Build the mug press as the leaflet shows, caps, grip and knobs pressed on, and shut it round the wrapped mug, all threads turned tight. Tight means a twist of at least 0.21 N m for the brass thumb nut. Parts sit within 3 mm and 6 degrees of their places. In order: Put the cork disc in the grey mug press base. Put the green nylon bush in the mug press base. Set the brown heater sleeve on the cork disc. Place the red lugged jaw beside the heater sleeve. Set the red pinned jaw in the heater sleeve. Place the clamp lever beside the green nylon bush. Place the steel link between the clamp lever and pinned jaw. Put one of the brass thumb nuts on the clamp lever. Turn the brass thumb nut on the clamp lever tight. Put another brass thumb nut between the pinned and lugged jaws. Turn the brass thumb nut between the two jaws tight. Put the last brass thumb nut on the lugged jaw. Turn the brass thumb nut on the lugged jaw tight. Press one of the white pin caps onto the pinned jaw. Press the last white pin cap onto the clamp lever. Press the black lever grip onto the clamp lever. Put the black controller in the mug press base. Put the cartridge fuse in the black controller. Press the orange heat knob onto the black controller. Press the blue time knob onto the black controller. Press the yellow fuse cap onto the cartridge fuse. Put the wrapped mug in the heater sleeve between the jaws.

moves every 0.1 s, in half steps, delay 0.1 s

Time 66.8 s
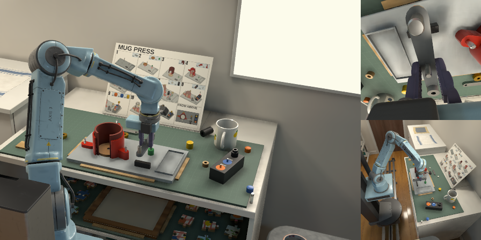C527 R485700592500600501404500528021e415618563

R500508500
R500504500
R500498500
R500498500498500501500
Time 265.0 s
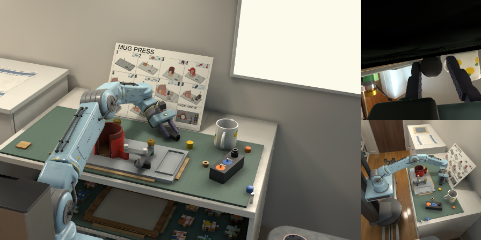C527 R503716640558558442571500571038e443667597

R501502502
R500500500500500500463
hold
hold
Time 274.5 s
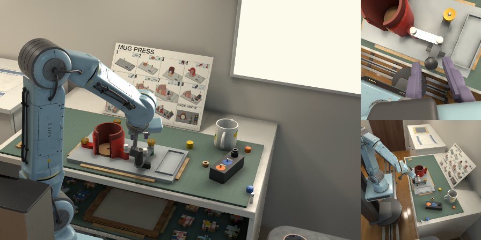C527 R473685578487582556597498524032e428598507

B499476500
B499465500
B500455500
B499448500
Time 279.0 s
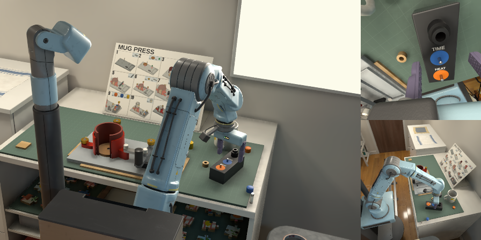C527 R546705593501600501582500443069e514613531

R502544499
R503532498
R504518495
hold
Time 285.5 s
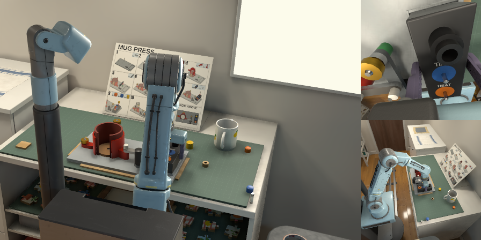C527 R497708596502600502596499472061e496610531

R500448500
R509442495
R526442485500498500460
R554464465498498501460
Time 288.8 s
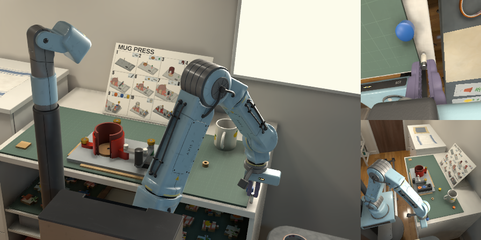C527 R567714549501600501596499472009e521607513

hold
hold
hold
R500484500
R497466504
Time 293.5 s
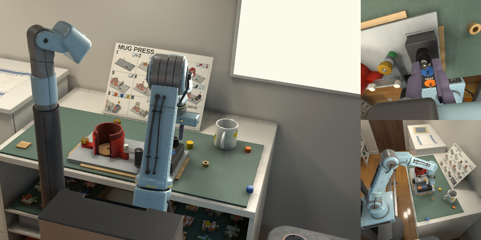C527 R506697604500600501596500472014e499611532

hold
R497500499
R496490500
R498474501
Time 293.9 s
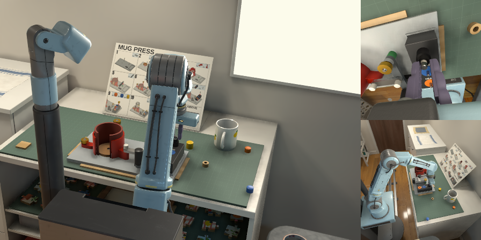C527 R506696604500600501596500472014e498610531

R519468505503496501500
R552476514504488500500
R584484526508480498519
R601490533511476499500
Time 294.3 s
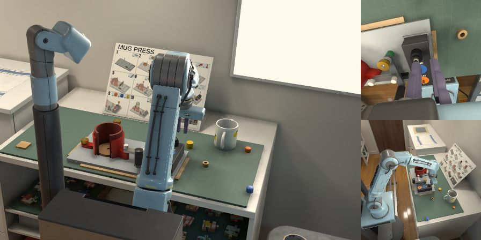C527 R513691606501600503597500477014e500610530

R611490534511474499500
R615490534511474499500
R614492535511474499500
R614492535512474500500
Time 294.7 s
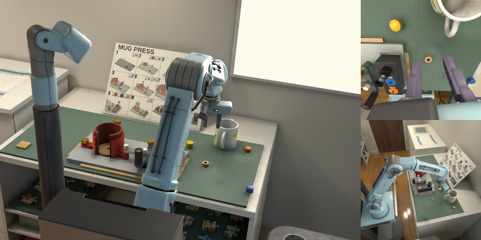C527 R537688614501599511600500497033e511614534

R608496533510476501500
R600504531510478501500
R586518527509480500500
R566530520507484501500
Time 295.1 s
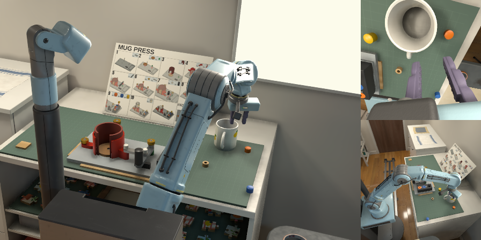C527 R560688621497599517599500515033e526623540

R547540515504490500500
R535550510504492500500
R523558508504494500500
R515564503
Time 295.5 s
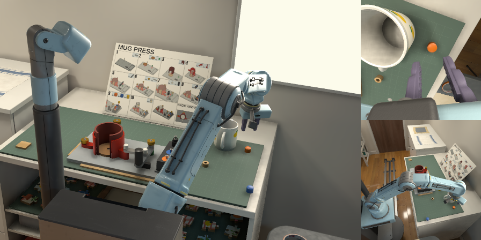C527 R570697624496598520597500523033e534631544

R508562502
R503550501
R500530500
R500512500
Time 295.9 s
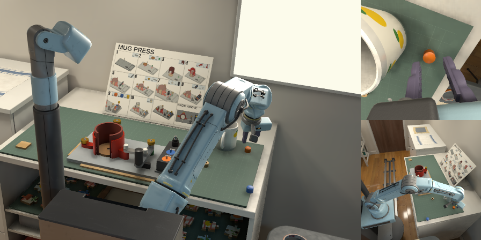C527 R571710624496598521597499524033e538636546

R500504500500498500500
hold
R500500500500500500500
R501506497
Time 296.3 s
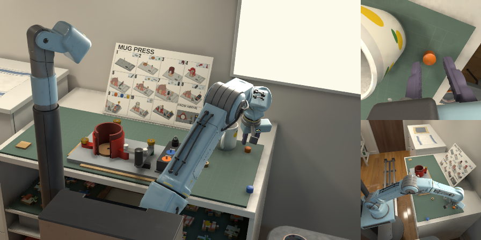C527 R571710624495598521597499525033e538636546

R501518497
R501528497502502499500
R501530497
R501524497
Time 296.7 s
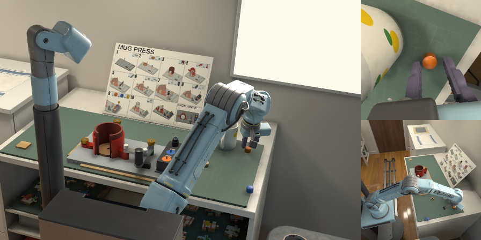C527 R571715624496598521597499524033e539636546

R504516500
R505506502
hold
hold
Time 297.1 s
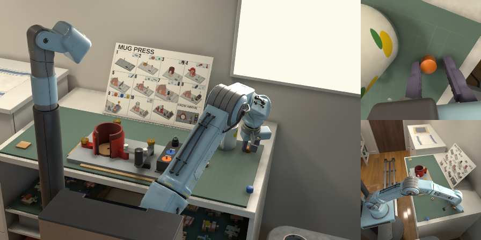C527 R572717624496598521597499524033e540638547

R500500500500500500467
hold
hold
hold
hold
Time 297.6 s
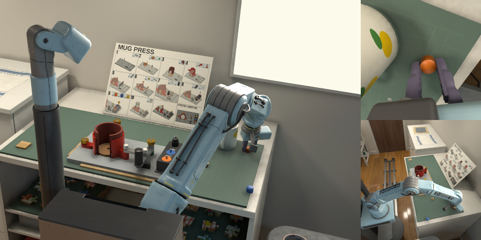C527 R572717624496598521597499524022e540638547

hold
hold
hold
R500482500
R500460500
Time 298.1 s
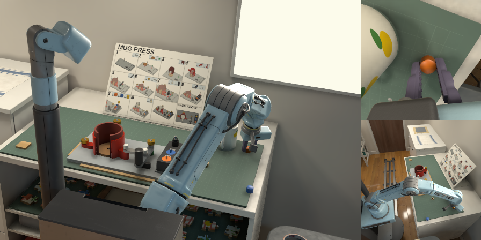C527 R572716624496598521597499524022e539637546

R497434499
R491420496
R467428482498502501500
R440448467498506501500
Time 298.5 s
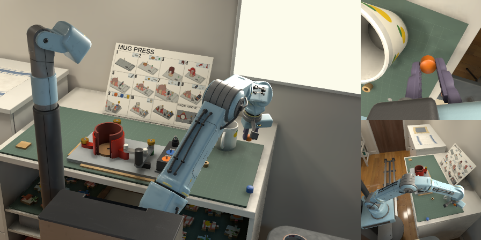C527 R569701622496598521597499523022e535630542

R417472455500508500500
R403488447500510500500
R398494441498512501500
R396494441498510501500
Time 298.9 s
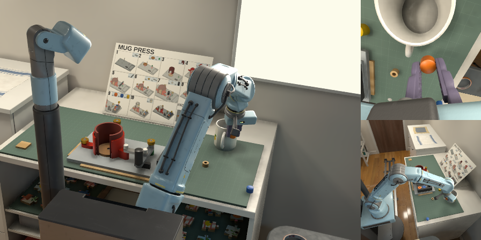C527 R552698612497598522599499517022e526619534

R396494441500510500500
R399494442500510500500
R396494441498510501500
R396494441498510501500
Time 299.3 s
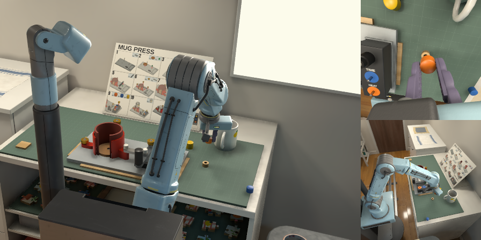C527 R530697599499597522600499509022e512608523

R397494443498510501500
R400494444498510501500
R405494446500510500500
R422498455500508500500
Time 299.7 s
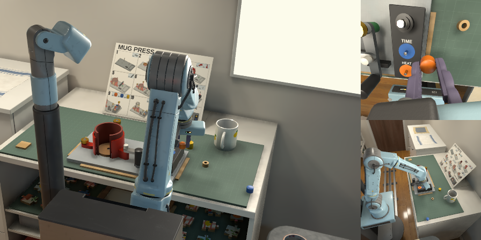C527 R507696587500598522600499501022e499602511

R449508471
R474514487498502501500
R491512496
hold
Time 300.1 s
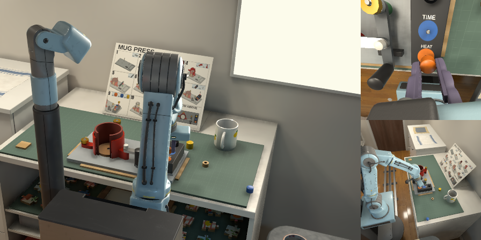C527 R498697581501598522600500497022e495600505

hold
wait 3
R501504502502500499500
R499510503
R498512501
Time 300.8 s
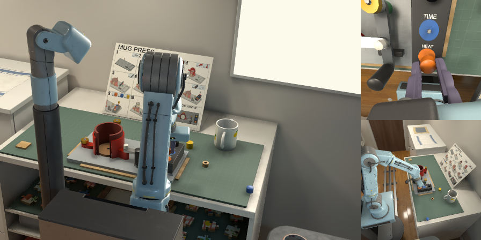C527 R498698581501598522600500498022e495600506

R500510500
R500510500
R500512500
R499514498
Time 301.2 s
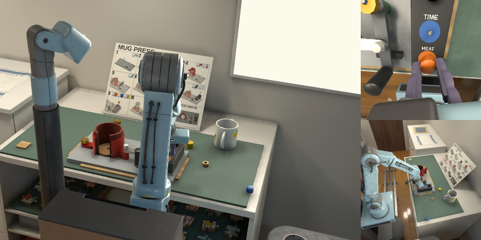C527 R498700582501597523600499497022e495601507

R500518500
R500500500500500500500
hold
hold
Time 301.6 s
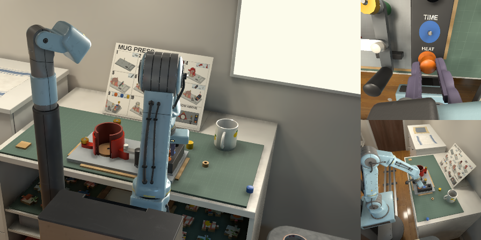C527 R498700582502597523600499498022e495601507

hold
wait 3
R500498500
hold
hold
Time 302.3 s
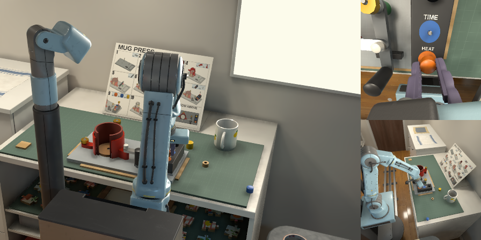C527 R498700582502597523600499497022e495601507

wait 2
R500504500
R500506500
R500506500
R500508500
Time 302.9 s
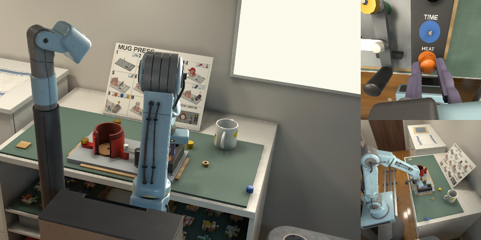C527 R498700582502597524600499497022e495601507

R500508500498500501500
hold
R500506500
hold
R502506499
R501506497
hold
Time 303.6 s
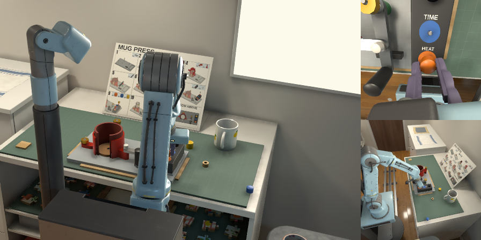C527 R498700582501597523600499498022e495601507

R499506498
hold
R500506500
hold
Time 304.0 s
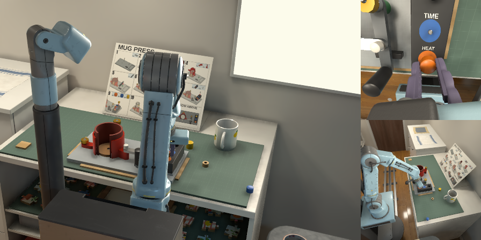C527 R498701581501597523600499497022e495601507

R500502500
R500504500
R500506500
R500506500
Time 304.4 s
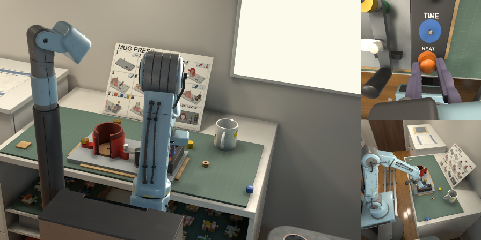C527 R498701581501597523600499497022e495601508

R500506500
R500506500
R500506500
R500508500
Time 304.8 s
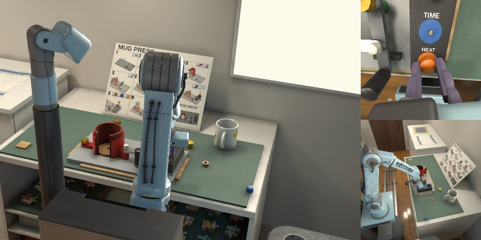C527 R498702581501597523600499497022e495601508

R500510500
hold
R500508500499500498500
hold
R500506500
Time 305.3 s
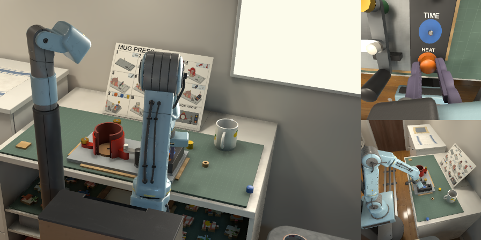C527 R498702581502597524600498497022e495601508

hold
R500500500500500500500
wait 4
R500502500
R500506500501500502500
R500512500
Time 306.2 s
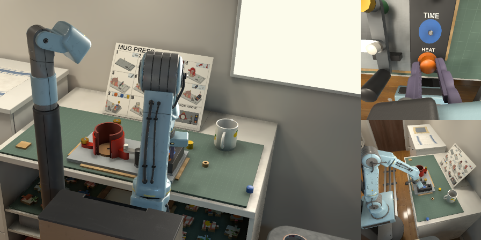C527 R498702581503597524600498497022e495601508

R500516500
R500520500
R501524502
R501500502500500500500
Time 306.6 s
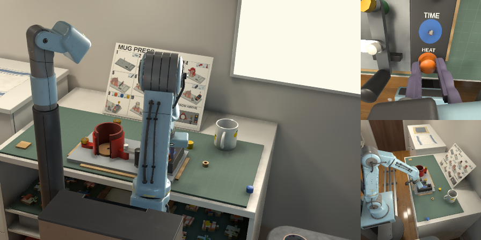C527 R497703581503597525600498497022e495601508

R501500502498500501500
hold
hold
hold
hold
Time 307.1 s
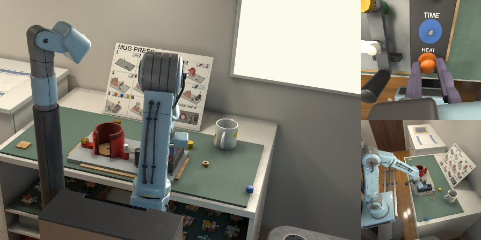C527 R498703582502597525600498497022e495601508

R500500500500500500510
R500500500498500501505
hold
hold
hold
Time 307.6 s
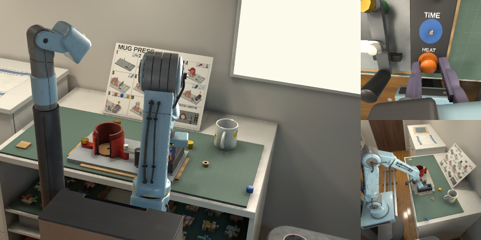C527 R497703582502597524600499497027e495601508

R500500500
R498498501
R498486501
R500468500
R511458496
R528460493498502501506
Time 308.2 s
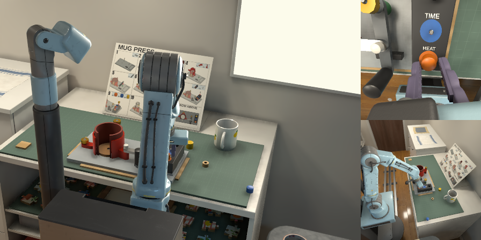C527 R497699582502597524600499497027e494600506

R565484484494508501500
R598510475491510500500
R616526469489512501500
R618530468488512502500
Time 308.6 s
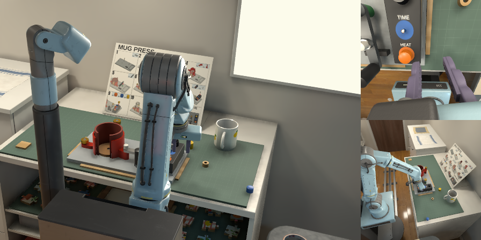C527 R511696578503598520600499493033e496600503

R622530468488514502500
R620530469488514502500
R618528468489512501500
R618528468489512501500
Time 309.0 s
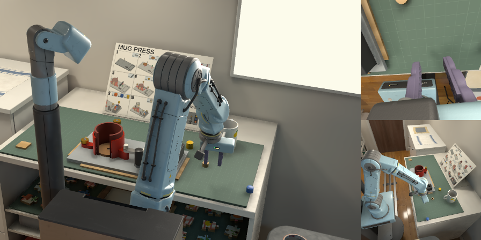C527 R536702571502599511599500483033e506602510

R610526470489512501500
R600526474490512503500
R570526481494508501500
R535526489496504500500
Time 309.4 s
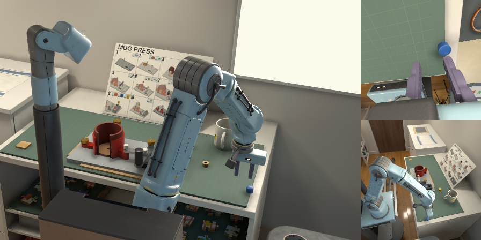C527 R561708565501600503597500474033e518608516

R511518496
hold
hold
hold
